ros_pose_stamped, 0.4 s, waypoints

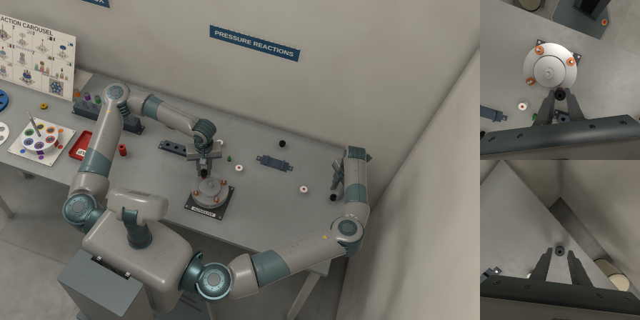R 713 -453 56, 0 1 -100, -67 -74 0, 39. L 500 43 115, 0 0 -100, -59 81 0, 26. Base. Camera -333 -439 1623, 52 21 -83, 46 -89 6
right_pose: {position: {x: 0.7128, y: -0.4534, z: 0.0561}, orientation: {x: -0.933, y: 0.360, z: 0.004, w: 0.004}}
right_gripper: {position: 0.0395}
left_pose: {position: {x: 0.5001, y: 0.0433, z: 0.1151}, orientation: {x: 0.310, y: -0.951, z: 0.000, w: 0.001}}
left_gripper: {position: 0.0265}
base: {forward: 0.0000, left: 0.0000, turn_left: 0.000}

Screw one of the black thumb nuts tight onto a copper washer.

right_pose: {position: {x: 0.7130, y: -0.4536, z: 0.0559}, orientation: {x: -0.933, y: 0.360, z: 0.004, w: 0.004}}
left_pose: {position: {x: 0.5006, y: 0.0443, z: 0.1123}, orientation: {x: -0.221, y: -0.975, z: -0.001, w: 0.002}}
left_gripper: {position: 0.0095}
base: {forward: 0.0000, left: -0.0001, turn_left: 0.000}
